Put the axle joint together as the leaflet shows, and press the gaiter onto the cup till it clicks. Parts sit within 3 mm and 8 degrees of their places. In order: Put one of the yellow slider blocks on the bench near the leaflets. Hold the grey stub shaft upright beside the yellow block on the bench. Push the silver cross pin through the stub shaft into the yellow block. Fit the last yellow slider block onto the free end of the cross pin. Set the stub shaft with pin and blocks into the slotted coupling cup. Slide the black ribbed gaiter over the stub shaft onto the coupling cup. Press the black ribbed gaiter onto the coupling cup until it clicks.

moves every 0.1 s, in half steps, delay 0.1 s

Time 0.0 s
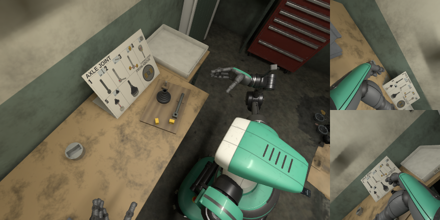C562 R580642367412517456456503590096t515488623i521606624m504606625r487607622l472604602e666709389 L480632244505503600593465496096t515512623i521394624m504394625r487393622l472396602e552686166

hold
R503494499 L503494499
R503484497e514484493 L503486497e506484496
R504474495502500501500e523472488 L504474495502500501500e512468492
R507462494e524462484 L507462494e515454489
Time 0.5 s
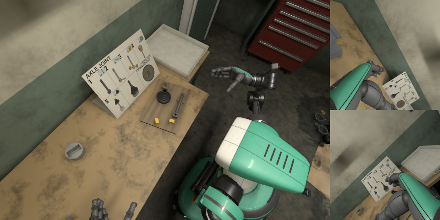C562 R580640367412517456456503590096t515488623i521606624m504606625r487607622l472604602e667707388 L481630243505502600593465496096t515512623i521394624m504394625r487393622l472396602e552685166

R503458497e522456483 L506458496e514446488
R503448499499500502500e523444482 L503450499499500502500e512438488
R501444498e527436483 L500444500e504438491
R500448500e523438486 L500446500e503442493
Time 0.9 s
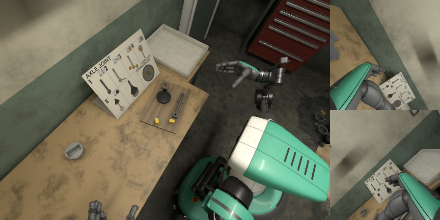C562 R581629366412516456456502590096t515488623i521606624m504606625r487607622l472604602e672697385 L482619242505502600594466496096t515512623i521394624m504394625r487393622l472396602e554673163

R500458500e516452487 L500458500e506450492
R499464502e512462488 L500466500e508454491
R500462500e512458488 L500462500e508452491
R500462500e512456488 L500462500e506452492
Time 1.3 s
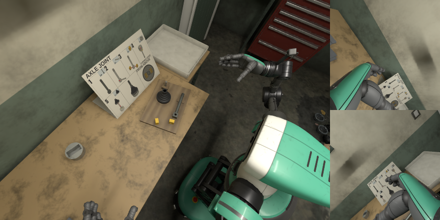C562 R581620366412516456456502590096t515488623i521606624m504606625r487607622l472604602e676685382 L482610242505502600594466496096t515512623i521394624m504394625r487393622l472396602e555662161

R500464500e512458488 L500464500e506454492
R500460500e514454488 L500462500e503452493
R500462500e514454488 L498460499e505452493
R500464500e514456488 L498462499e505454493
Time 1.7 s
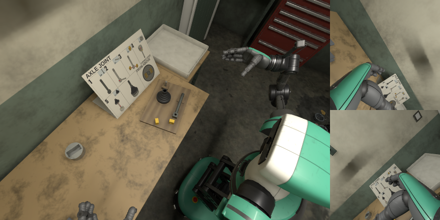C562 R581611366412516456456502590096t515488623i521606624m504606625r487607622l472604602e679676379 L482601242506502600594466495096t515512623i521394624m504394625r487393622l472396602e556651160

R499464502e511458489 L499466502e505456493
R499462502e513454490 L499464502e502456494
R500464500e513456490 L499464502e502458494
R500466500e511458489 L500466500e503458493
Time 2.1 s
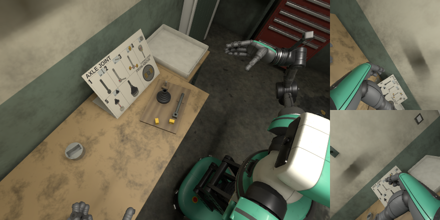C562 R581603366411516456456502590096t515488623i521606624m504606625r487607622l472604602e682666377 L482593243506502600594466496096t515512623i521394624m504394625r487393622l472396602e557641158

R497464501e513454490 L499464502e503454493
R497462501e513450490 L499460502e502452494
R499460502e515448491 L497462501e502452496
R499464502499500497500e512452492 L497464501e502456496
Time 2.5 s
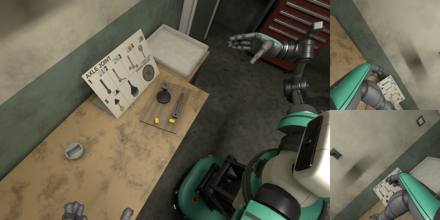C562 R580595366412516456456502590096t515488623i521606624m504606625r487607622l472604602e685656375 L481585243506502600594466495096t515512623i521394624m504394625r487393622l472396602e557632157

R499466502e512452492 L497464501499498497500e502456496
R497468501e515456491 L497468501e504454495
R497476503e516462487 L498476504e509456493
R498486504e515472489 L498486504e509468495
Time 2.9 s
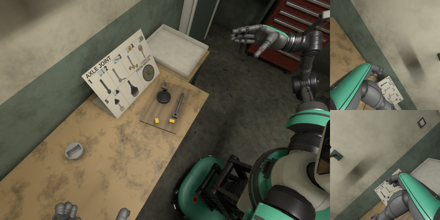C562 R580588366412517456456503590096t515488623i521606624m504606625r487607622l472604602e688646373 L481578243505502600594465496096t515512623i521394624m504394625r487393622l472396602e558622156

R499496502e512484497 Le503482497
hold
L498498499500500500500
hold
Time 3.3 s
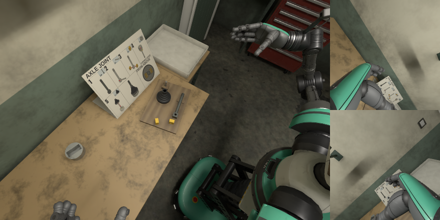C562 R579587367412517456456503590096t515488623i521606624m504606625r487607622l472604602e690642372 L480577244505503600593465496096t515512623i521394624m504394625r487393622l472396602e559617155

hold
L503496499 B500499501
B500492504
B500480509
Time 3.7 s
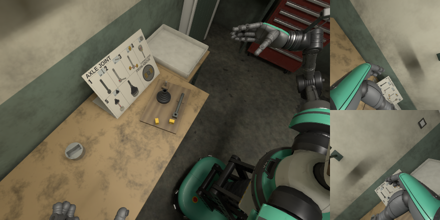C562 R579587367412517456456503590096t515488623i521606624m504606625r487607622l472604602e690642372 L481577243505502600594465496096t515512623i521394624m504394625r487393622l472396602e559617156

B500467514
B500458518
B501453520
B501453521
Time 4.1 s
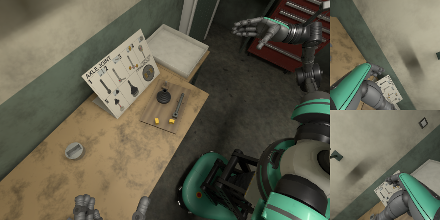C562 R584587376414517452452503588096t515488623i521606624m504606625r487607622l472604602e694642384 L491577248500503600594465501096t515512623i521394624m504394625r487393622l472396602e571617163

B500457519
B500465516
B500476511
B500489506
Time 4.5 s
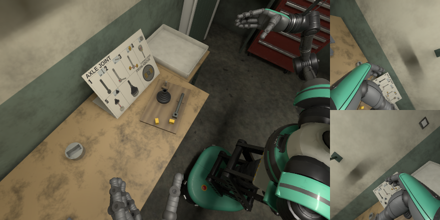C562 R589587388417517447447503585096t515488623i521606624m504606625r487607622l472604602e698642402 L503577255495503600593465506096t515512623i521394624m504394625r487393622l472396602e588617174

hold
hold
hold
hold
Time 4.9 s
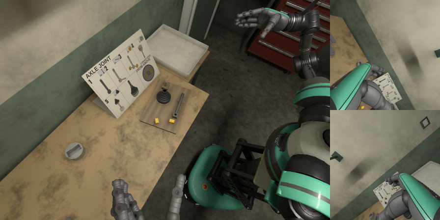C562 R588587387417517447447503585096t515488623i521606624m504606625r487607622l472604602e698642404 L503577254494502600593465506096t515512623i521394624m504394625r487393622l472396602e591617175

hold
hold
hold
hold
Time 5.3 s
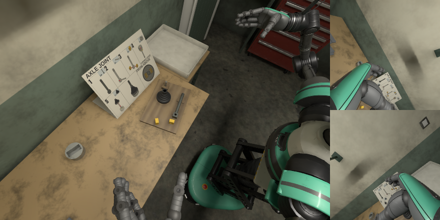C562 R589587388417517447447503585096t515488623i521606624m504606625r487607622l472604602e698642404 L504577255494503600593465506096t515512623i521394624m504394625r487393622l472396602e591617175

hold
hold
R501510503e512498498 L499508502e504502502
R498524504e522502499 L498524504e506510501
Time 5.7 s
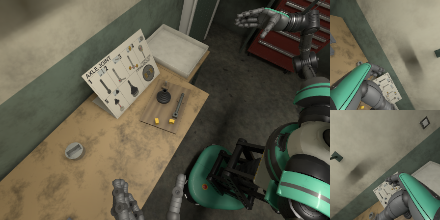C562 R589587388417517447447503585096t515488623i521606624m504606625r487607622l472604602e698642404 L503577254494503600593465506096t515512623i521394624m504394625r487393622l472396602e591617175

R497534503e520512500 L499534502e507522503
R500530500500500500500e515514500 L500530500e506524502
R503518497e513508499 L501516498e504518502
Re510496498 L503498497
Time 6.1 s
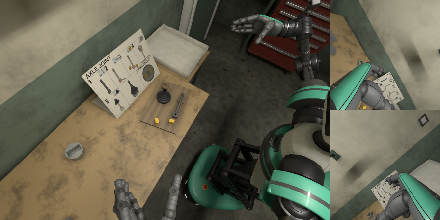C562 R588594388417517447447503585096t515488623i521606624m504606625r487607622l472604602e702644404 L503584255494503600593465506096t515512623i521394624m504394625r487393622l472396602e593621176

R503496497
R503496499 L503498497
hold
hold
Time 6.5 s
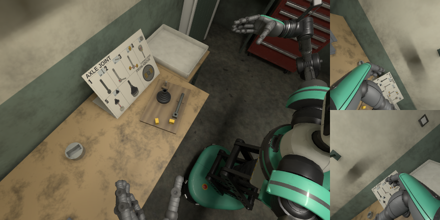C562 R589594387417517447447503585096t515488623i521606624m504606625r487607622l472604602e704643404 L504584254494503600593465506096t515512623i521394624m504394625r487393622l472396602e593622176

hold
Li501500500r500508501l500501501
Li502500500m501500500r500538496l502520507
Lm502500500r502562471l505552498
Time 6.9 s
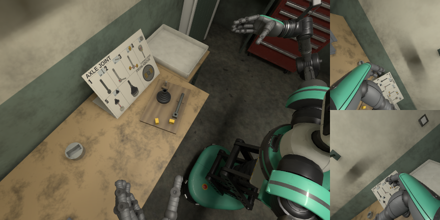C562 R589594388417517447447503585096t515488623i521606624m504606625r487607622l472604602e704643404 L503584254494503600593465506096t515512623i521394624m504394625r487395622l472396602e593622176

Li502500500r502551451l507561471
Lr503523453l505538452
Ll502511465
Ll500499484
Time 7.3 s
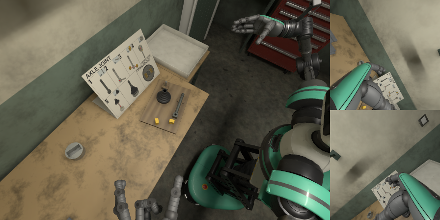C562 R589594388417517447447503585096t515488623i521606624m504606625r487607622l472604602e704643404 L503584254494503600593465506096t515512623i524395624m506394625r490460571l479462569e593622176

Lr500500498
Rm500499500 Lr500500499
Ri498500500m500485500r500492501l500499501 Ll500500499
Ri496500500m500453485r500462496l502480507
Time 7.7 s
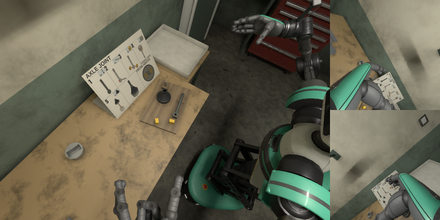C562 R589594388417517447447503585096t515488623i521606624m504605625r487606622l472604602e704643404 L503584254494503600593465506096t515512623i524395624m506394625r490459567l479461561e593622176

Ri495500500m501446465r502438471l505448498
Rm502461454r502449450l507439471
Ri498500500m502484466r503477453l505462452
Rl502489465
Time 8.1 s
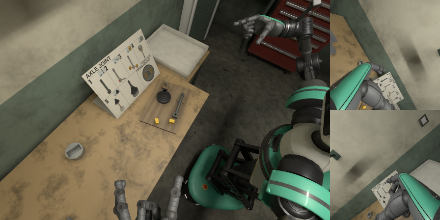C562 R589594388417517447447503585072t515488623i516604624m505546584r490541582l478541587e704643404 L503584254494503600593465506096t515512623i524395624m506394625r490459567l478461560e593622176

Rl500501484
Rr500500498
Rr500500499 L499500508505502498500t500495501i500509501m500506500
Rl500500499 L493498521514504493500t500489501i500514501m500511500
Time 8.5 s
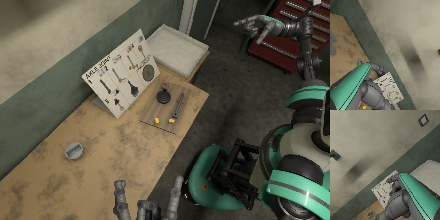C562 R589594388417517447447503585072t515488623i515606624m506543575r490540567l479539561e704643404 L503584254494503600593465506096t515512623i524395624m506394625r490459567l478461560e593622176

Rr500500499 L488496538525506487500t500489501i500513500m500512500
L483496556537508481500t500488500i500511500m500512500
L478496567542508479500t500488500i500512500m500512500
L476496570545510476500t500488500i500512500m500512500
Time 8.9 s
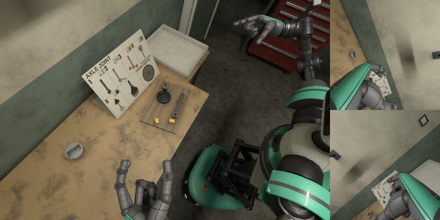C562 R589594388417517447447503585072t515488623i515606624m506543575r490540566l478539560e704643404 L501582264499481598589455492071t515497624i524413625m506410625r490459567l478461560e588624177

L478496571545510476500t500488500i500505500m500512500
L480496572547510477500t500496500i500504500m500505500
L480498572548510475500t500497500m501504500
L479502569546510474500t500501500i500501500m501501500
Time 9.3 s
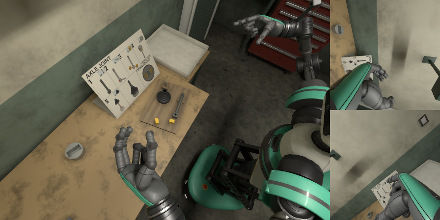C562 R589594388417517447447503585072t515488623i515606624m506543575r490540566l478539560e704643404 L496580279500449586578447468049t515486624i524422625m506422625r490459567l478461560e577628182

L480512563543508471500t500491499i499504499m500506499r500500498l501500498
L482520553540506467500t500498500i500501500m500501500r500500499l500500499
L481528544539506465500t500493500i500503500m500503500
L480534541538504462500t500502500i500498500m500498500r500500501l500500501
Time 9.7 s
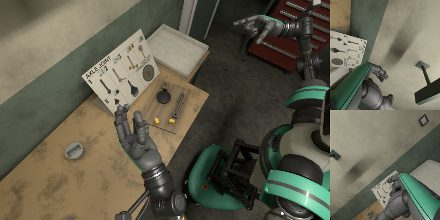C562 R589594388417517447447503585072t515488623i515606624m506543575r490540566l478539560e704643404 L492581290492427568565445448041t515481624i523425625m506426625r490460565l479461559e567634189

L479536539536504461500
L481534540536504461500i500498500m500498500
L481536540536504461500
L481534540538504462500
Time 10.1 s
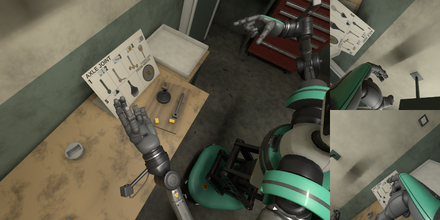C562 R589594388417517447447503585072t515488623i515606624m506543575r490540566l478539560e704643404 L486589299468415543544447428044t515483624i524424625m506424625r490460566l479461560e560643196

L483538539536504461500
L488544538534502460500
L496554540533502460500
L503564538530500456500
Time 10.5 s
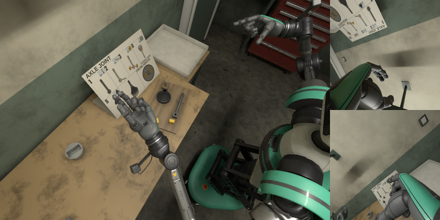C562 R589594388417517447447503585072t515488623i515606624m506543575r490540566l478539560e704643404 L481599307444420521528458414044t515483624i524423625m506424625r490460566l479461560e554656207

L508572538528498455500
L510576537526498455500
L510578537527498453500
L508576538527498453500
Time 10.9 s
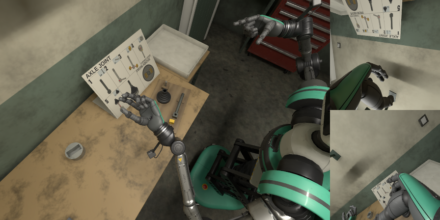C562 R589594388417517447447503585072t515488623i515606624m506543575r490540566l478539560e704643404 L482615314420440505516470406044t515483624i524424625m506424625r490460566l479461560e554668218

L508576538526498455500
L508578536526498455500
L515578535525496452500
L528578536523496451500
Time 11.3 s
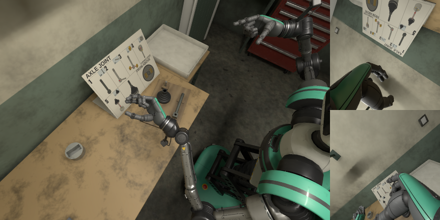C562 R589594388417517447447503585072t515488623i515606624m506543575r490540566l478539560e704643404 L482634322404472495510485402044t515483624i524424625m506424625r490460566l479461560e557679230

L545578537519496451500
L561578535514494452500
L570578534512492451500
L572578535511492448500
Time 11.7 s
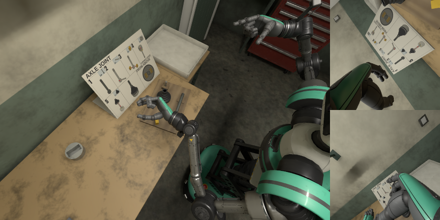C562 R589594388417517447447503585072t515488623i515606624m506543575r490540566l478539560e704643404 L491651329401505490510494401044t515483624i524424625m506424625r490460566l479461560e562687241

L573578533511492448500
L573576533511492450500
L569576532510492452500
L567574531510494452500e526514531
